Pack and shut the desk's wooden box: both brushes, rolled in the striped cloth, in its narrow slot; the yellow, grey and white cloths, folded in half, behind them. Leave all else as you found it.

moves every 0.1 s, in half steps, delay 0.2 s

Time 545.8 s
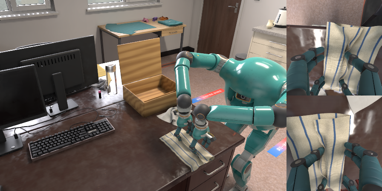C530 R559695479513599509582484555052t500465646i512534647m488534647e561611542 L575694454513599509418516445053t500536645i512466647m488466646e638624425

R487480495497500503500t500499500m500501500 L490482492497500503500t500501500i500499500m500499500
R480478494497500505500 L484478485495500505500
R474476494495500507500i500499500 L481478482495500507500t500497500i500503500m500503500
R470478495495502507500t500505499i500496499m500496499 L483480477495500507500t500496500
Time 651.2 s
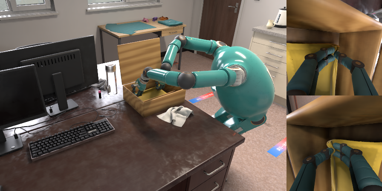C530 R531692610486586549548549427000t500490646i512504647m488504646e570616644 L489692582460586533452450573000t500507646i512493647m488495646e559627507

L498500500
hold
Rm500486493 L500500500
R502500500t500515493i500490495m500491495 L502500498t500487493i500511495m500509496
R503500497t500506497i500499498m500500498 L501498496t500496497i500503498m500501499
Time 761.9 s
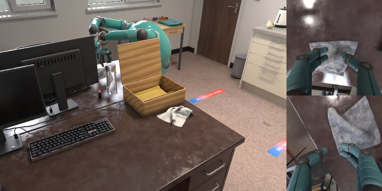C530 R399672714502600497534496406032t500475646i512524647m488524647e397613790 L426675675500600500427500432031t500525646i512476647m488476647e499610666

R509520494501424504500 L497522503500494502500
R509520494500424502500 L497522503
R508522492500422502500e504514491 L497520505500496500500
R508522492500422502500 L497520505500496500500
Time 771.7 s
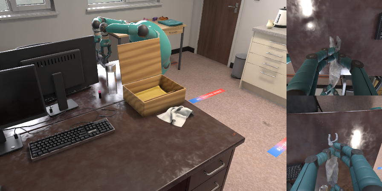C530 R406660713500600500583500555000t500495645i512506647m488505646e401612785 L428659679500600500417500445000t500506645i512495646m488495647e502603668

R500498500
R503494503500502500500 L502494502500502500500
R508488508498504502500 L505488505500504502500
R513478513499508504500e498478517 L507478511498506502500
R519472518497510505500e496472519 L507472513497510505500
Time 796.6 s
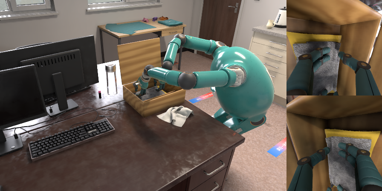C530 R529687605478587544548549428021t500480645i512518647m488519647e569613643 L495687582468587538452451573020t500519646i512482647m488482647e560625503

R508462492495500497500i500501500 L506460488495500497500i500499500
R510458490493500495500m500501500e508474506 L507456486495500495500
R511456485491500496500e509472502 L511456483494500493500
R512458481491500496500 L512458483492500494500
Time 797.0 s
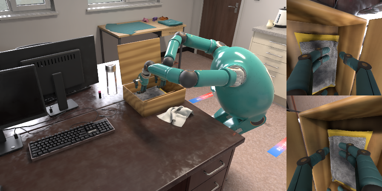C530 R530680603479588542549547427023t500479645i512519647m488519647e570610644 L496680580469588536451453574024t500521646i512481647m488480647e560622502

R512458481491500496500 L512460481492502494500
R512458481491500496500 L512456481492502494500
R512458481491498496500 L512458481492500492500
R512458481489498496500 L512458481491500490500
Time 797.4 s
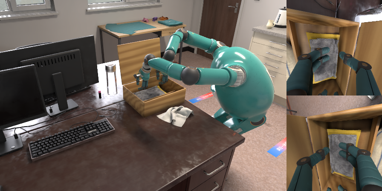C530 R533670599481592536550540423024t500479645i512520647m488520647e572604645 L498671576474591531450459576024t500521646i512480647m488480647e562617501

R512460481487500497500 L512458481491502490500
R514462480488500494500 L514462480490502490500
R512464483488498494500 L512466483492500492500
R511470483491498496500e509482502 L511470483494500491500
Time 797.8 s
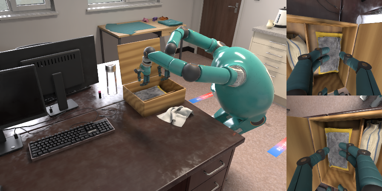C530 R536661594484595527552532421024t500479645i512520647m488520647e573601647 L501661571481595526448468579024t500521646i512480647m488480647e563613501

R508478488493500497500 L508478488494500493500
R506486490496500499500 L505486493
L501494496498500498500
R502498500
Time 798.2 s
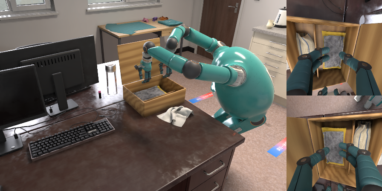C530 R538655591486597521554525419024t500479645i512520647m488520647e574598647 L504655568486597521446475580024t500521646i512480647m488480647e563610503

L500500500
hold
hold
B500502506
B499505517
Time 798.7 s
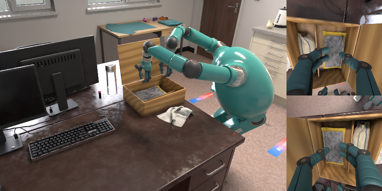C530 R539655591486597521554525419024t500479645i512520647m488520647e575597647 L504655568486597521446475581024t500521646i512480647m488480647e563609503

B499509530
B498513542
R499500496 B498516552
B497519560
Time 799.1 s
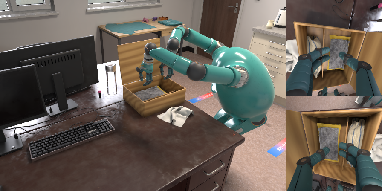C530 R539655580485597520559525423024t500479645i512520647m488520647e572597641 L506655555485597519441476577024t500521646i512480647m488480647e568609496

B497521566
B497522571
B496523575
B496523576
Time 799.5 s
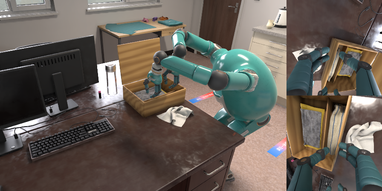C530 R544655548481597517572525436024t500479645i512520647m488520647e565597615 L516655516482597516428475564024t500521646i512480647m488480647e587609472

B496523575
B497522571
B497520566
B497518559
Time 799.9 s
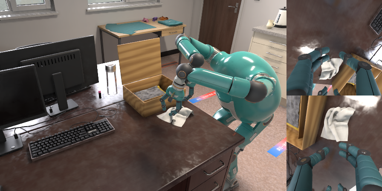C530 R558655511478597512585525454024t500479645i512520647m488520647e564597581 L538655474478597512415475546024t500521646i512480647m488480647e618609448

B498516551
B498512541
B499509530
B499505517
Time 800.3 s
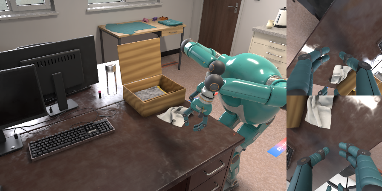C530 R575655486476597508592525470024t500479645i512520647m488520647e568597555 L561655446476597508408475530024t500521646i512480647m488480647e646609433

hold
hold
hold
L500500500
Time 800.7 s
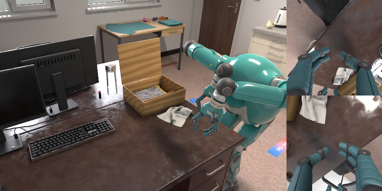C530 R579655481476597507593525474024t500479645i512520647m488520647e570597547 L568655440476597507407475526024t500521646i512480647m488480647e655609430

hold
hold
hold
R494500508500498498500 L500500508500496498500
R488500517499494496500 L500500516501490496500
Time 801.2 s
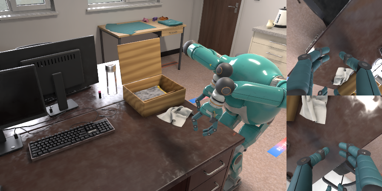C530 R579655481476597507593525474024t500479645i512520647m488520647e570597547 L568655440476597507407475526024t500521646i512480647m488480647e655609430

R478500528499490494500 L498502527501484496500
R470500538501488494500i500501500 L496502538501480494500
R461500546500486492500 L494502546500476490500
R458498551500484490500e457502563 L495504552502472489500
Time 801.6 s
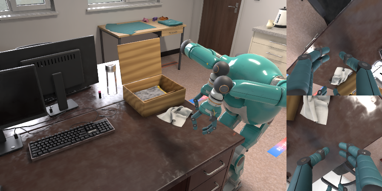C530 R577655484478597505595522477024t500479645i512520647m488520647e566597551 L567655444478597506405477520024t500521646i512480647m488480647e654608431

R457498553499482488500e459504565 L494508555502468489500
R458500551501482487500t500499500m500501500e463510564 L494508557502468489500t500501500i500499500m500499500
R456500551501482487500e467514561 L494510557501470487500
R456500551500482490500e469514562 L494512557501470487500
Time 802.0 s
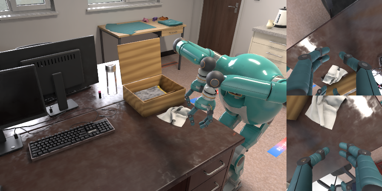C530 R568655495485599502598515489024t500479645i512521647m488520647e557598564 L567656455485599502401485499024t500521646i512480647m488480647e647606435

R458500549500482490500e474514557 L492512557502470489500
R458500549499482488500t500499500i500501500m500501500e478514556 L492514557502468489500
R459500546499484488500 L492514557502468489500
R459500546500482490500 L491514559500470490500
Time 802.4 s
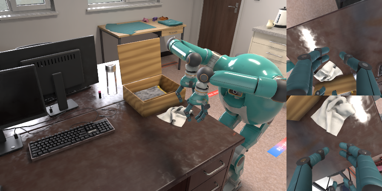C530 R559655506493600501600507503025t500478645i512521647m488521647e550602578 L565658467493600500403493476026t500522646i512479647m488479647e639604441

R459500546501480494500 L491518559501468494500
R461502544500478498500 L491522559502468498500
R462504541500478502500 L493528559502468500500
R461506544502478502500e497504540 L493532561500468502500
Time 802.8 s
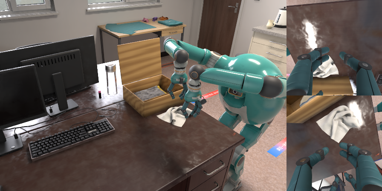C530 R550655516501600500599499517027t500478645i512521647m488521647e546605590 L564662480500600500412500453026t500522646i512479647m488479647e631604449

R460506542500478500500 L491538561500468500500
R462506541500476500500 L489542562500468500500
R462508541500476500500 L489548562502466500500e470508538
R464508539500478500500 L489546562502468500500e472508539
